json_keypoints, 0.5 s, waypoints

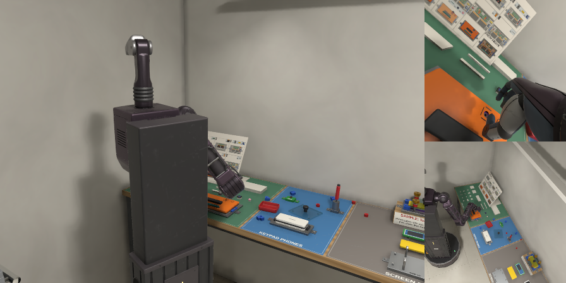R 226 -511 50, 0 -2 -100, 27 -96 2, 18, tips 14 18 90, 14 61 91, 5 36 62, -8 34 55, -18 33 50. Base. Camera -965 506 754, 76 -60 -27, -62 -79 1
{"arm": {"points": [225.6, -509.1, 169.9, 220.6, -492.4, 49.6, 230.9, -529.4, 50.2], "thumb": [14.3, 17.6, 90.4], "index": [13.9, 60.8, 91.3], "middle": [5.0, 36.4, 62.2], "ring": [-7.9, 33.8, 55.0], "little": [-17.9, 32.8, 50.1]}, "base": [0.0, 0.0, 0.000]}

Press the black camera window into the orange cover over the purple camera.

{"arm": {"points": [228.5, -607.3, 146.0, 223.8, -593.6, 25.3, 235.8, -630.1, 26.9], "thumb": [14.3, 17.4, 90.4], "middle": [4.9, 36.4, 62.3], "ring": [-8.0, 33.9, 54.5], "little": [-17.7, 32.7, 50.1]}, "base": [-0.1, 0.1, 0.000]}
